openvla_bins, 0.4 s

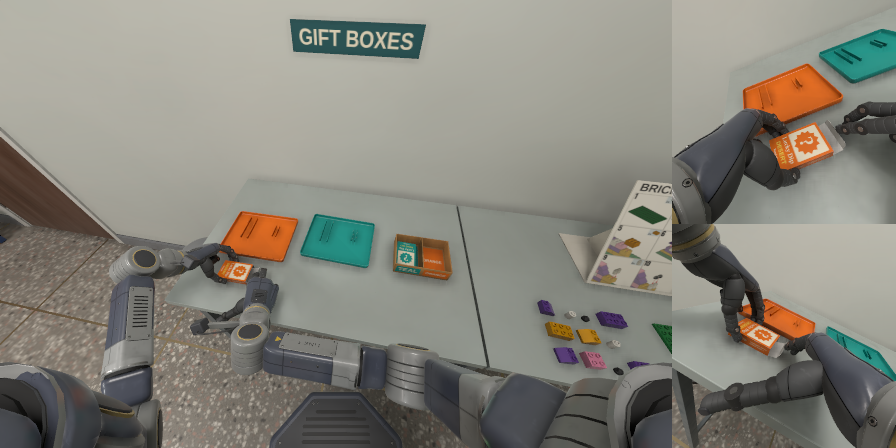R -226 200 673, -29 37 88, 7 -91 41, 96, tips 86 -23 92, 21 106 124, 4 106 126, -10 38 59, -21 38 54. L -320 136 717, 34 65 68, -16 75 -64, 53, tips 15 -13 124, 24 -81 125, 6 -81 125, -10 -43 56, -22 -42 50. Base. Head 0 49. Camera 648, 0 -66 -75

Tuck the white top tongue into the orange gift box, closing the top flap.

124 131 131 128 128 128 255 128 128 128 128 128 128 128 128 128 128 128 128 128 128 128 128 128 128 128 128 128 101 128 128 128 128 128 128 128 128 128 128 128 128 128 128 128 128 128 128 128 128
